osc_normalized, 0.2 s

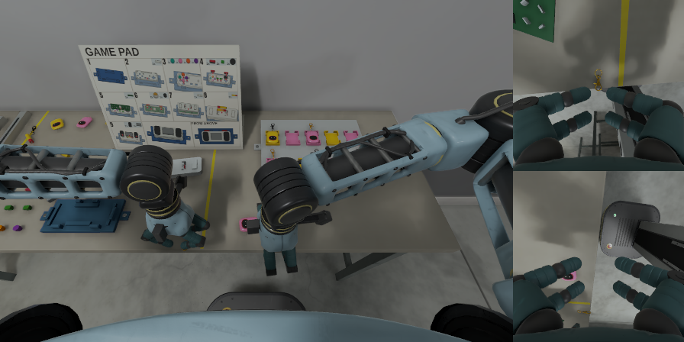R 257 -36 848, -1 0 -100, -99 -12 1, 38, tips 19 -27 111, 19 27 111, -19 27 111, -19 -27 111. L 270 170 818, -17 2 -99, -11 -99 0, 17, tips 18 16 109, 19 -16 109, -19 -16 109, -19 16 109. Base. Head 0 56. Camera 124 1 1318, 56 0 -83, 0 -100 0

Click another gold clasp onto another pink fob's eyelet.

[0.002, -0.002, -0.001, 0.000, 0.000, 0.000, 0.32, 0.000, 0.000, 0.000, 0.000, 0.000, 0.000, 0.000, 0.000, 0.000, 0.000, 0.000, 0.000, 0.000, 0.004, -0.010, 0.000, 0.000, 0.000, 0.69, 0.000, 0.000, 0.000, 0.000, 0.000, 0.000, 0.000, 0.000, 0.000, 0.000, 0.000, 0.000, 0.000, 0.000, 0.000, 0.000, 0.000]
